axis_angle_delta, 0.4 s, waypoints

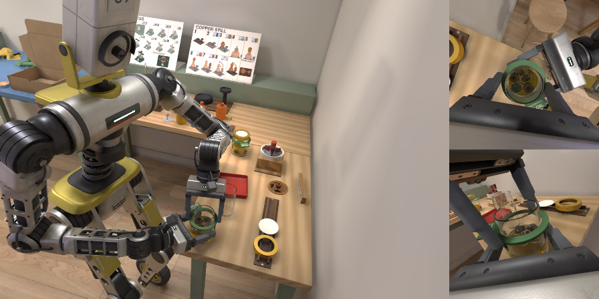R 345 48 46, 48 86 -18, 87 -49 -1, 80. L 342 46 85, 13 -31 -94, -92 -39 0, 87. Base. Camera 616 -461 735, -34 75 -57, 88 46 9

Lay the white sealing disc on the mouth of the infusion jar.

right position: 0.0 0.0 0.0; rotation: -0.10 0.71 -0.70 0.1; gripper: 7.7
left position: 0.0 0.0 0.4; rotation: -0.09 -0.03 1.00 0.2; gripper: 10.2
base: 0.0 0.0 0.0
